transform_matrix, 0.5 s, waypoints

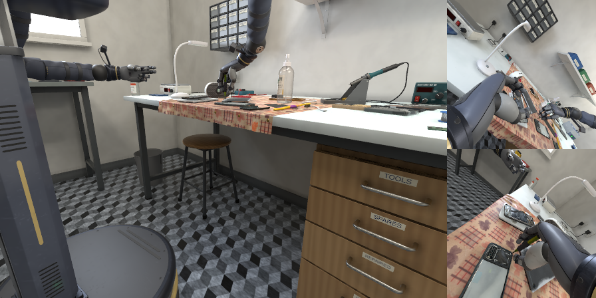R 591 -112 817, 2 18 -98, 14 97 19, 24, tips 15 28 124, 24 66 126, 6 68 125, -10 41 60, -22 41 55. L 470 230 905, 29 -96 0, -96 -29 0, 35, tips 15 -22 124, 24 -72 125, 6 -72 125, -10 -40 66, -22 -39 59. Base. Camera -222 -693 856, 77 56 -29, 59 -81 0
right matrix: -0.990 0.141 0.021 0.591 0.142 0.972 0.185 -0.112 0.006 0.186 -0.983 0.817; gripper: 0.024; thumb: 0.015 0.028 0.124; index: 0.024 0.066 0.126; middle: 0.006 0.068 0.125; ring: -0.010 0.041 0.060; little: -0.022 0.041 0.055
left matrix: -0.005 -0.956 0.293 0.470 0.001 -0.293 -0.956 0.230 1.000 -0.004 0.002 0.905; gripper: 0.035; thumb: 0.015 -0.022 0.124; index: 0.024 -0.072 0.125; middle: 0.006 -0.072 0.125; ring: -0.010 -0.040 0.066; little: -0.022 -0.039 0.059
base: 0.000 0.000 0.000

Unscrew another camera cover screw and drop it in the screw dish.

right matrix: -0.814 0.572 0.098 0.588 0.581 0.800 0.151 -0.111 0.008 0.180 -0.984 0.806; gripper: 0.023; thumb: 0.015 0.028 0.125; middle: 0.006 0.066 0.125; ring: -0.010 0.040 0.066; little: -0.021 0.039 0.060
left matrix: -0.003 -0.956 0.293 0.471 0.000 -0.293 -0.956 0.230 1.000 -0.002 0.001 0.904; thumb: 0.016 -0.022 0.124; index: 0.024 -0.071 0.125; little: -0.021 -0.039 0.059
